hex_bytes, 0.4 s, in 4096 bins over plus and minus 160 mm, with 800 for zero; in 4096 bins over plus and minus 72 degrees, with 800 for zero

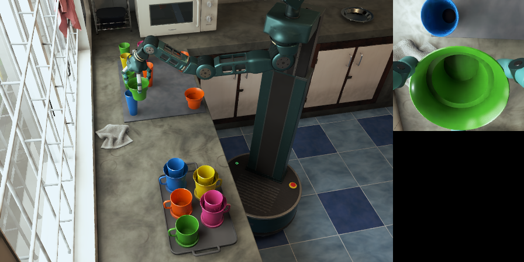R -263 1124 1491, -5 100 0, 96 5 -29, 90, tips 0 -57 152, 44 26 152, -45 26 152. Base. Camera 1375, 1 69 72, 100 -1 0

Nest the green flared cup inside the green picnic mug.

7EB8068068088067F27D58008008008008008008007F37FF8008008BA
